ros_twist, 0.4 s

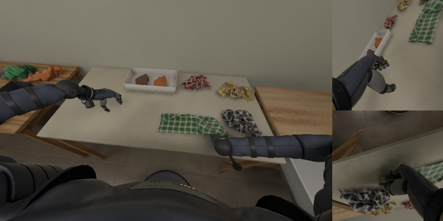R 410 -299 852, 66 -68 -31, 2 43 -90, 0, tips 18 52 119, 23 61 127, 3 52 124, -12 50 122, -27 50 109. L 454 350 972, 0 0 -100, -83 56 0, 59, tips 14 -10 124, 21 -84 125, 4 -84 125, -13 -85 122, -28 -87 110. Base. Head 8 55. Camera 122 10 1466, 57 8 -82, 14 -99 0

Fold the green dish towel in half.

right_twist: {linear: {x: -0.002, y: -0.004, z: 0.003}, angular: {x: 0.00, y: 0.00, z: 0.00}}
right_gripper: {position: 0.000}
right_thumb: {thumb_x: -0.009, thumb_y: -0.055, thumb_z: 0.033}
right_index: {index_x: 0.001, index_y: 0.037, index_z: 0.018}
right_middle: {middle_x: -0.001, middle_y: 0.022, middle_z: 0.009}
right_ring: {ring_x: 0.000, ring_y: 0.014, ring_z: 0.000}
right_little: {little_x: -0.002, little_y: 0.017, little_z: 0.001}
left_twist: {linear: {x: 0.000, y: 0.000, z: 0.000}, angular: {x: 0.00, y: 0.00, z: 0.00}}
left_gripper: {position: 0.059}
left_thumb: {thumb_x: 0.000, thumb_y: 0.000, thumb_z: 0.000}
left_index: {index_x: 0.000, index_y: 0.000, index_z: 0.000}
left_middle: {middle_x: 0.000, middle_y: 0.000, middle_z: 0.000}
left_ring: {ring_x: 0.000, ring_y: 0.000, ring_z: 0.000}
left_little: {little_x: 0.000, little_y: 0.000, little_z: 0.000}
cmd_vel: {linear: {x: 0.000, y: 0.000}, angular: {z: 0.000}}
head: {pan: 0.00, tilt: 0.00}
